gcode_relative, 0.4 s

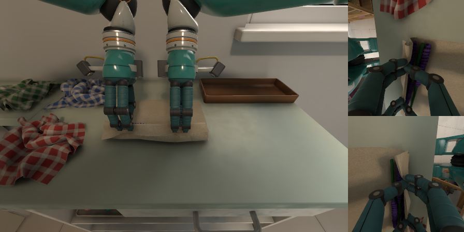R 391 -14 842, -48 1 -88, -88 1 48, 0, tips 0 -4 142, 12 6 145, -12 7 145. L 395 106 842, -49 1 -87, 87 -1 -49, 0, tips 0 4 142, 12 -6 144, -12 -6 144. Base. Head 0 42. Camera 192 0 1049, 74 0 -67, 0 -100 0

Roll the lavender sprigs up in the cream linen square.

T1 G91 G1 X19.4 Y-0.1 Z-2.4 A0.1 B0.9 C0.0 S0.0
T2 G91 G1 X19.6 Y-0.4 Z-1.7 A-0.1 B1.1 C0.0 S0.0
